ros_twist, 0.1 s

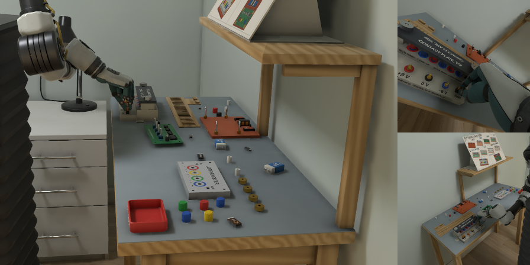R 188 -424 42, 5 -21 -98, 7 -98 21, 0, tips 13 44 124, 16 56 126, 6 45 63, -11 43 56, -23 42 51. Base. Camera -1392 -639 474, 95 -1 -31, 0 -100 4

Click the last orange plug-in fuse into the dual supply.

twist: {linear: {x: 0.003, y: 0.001, z: 0.059}, angular: {x: 0.41, y: 0.04, z: 0.00}}
gripper: {position: 0.000}
thumb: {thumb_x: -0.009, thumb_y: -0.051, thumb_z: 0.051}
index: {index_x: -0.022, index_y: 0.042, index_z: 0.042}
middle: {middle_x: 0.000, middle_y: 0.000, middle_z: -0.009}
ring: {ring_x: 0.000, ring_y: 0.000, ring_z: 0.000}
little: {little_x: 0.000, little_y: 0.000, little_z: 0.000}
cmd_vel: {linear: {x: 0.000, y: 0.000}, angular: {z: 0.00}}
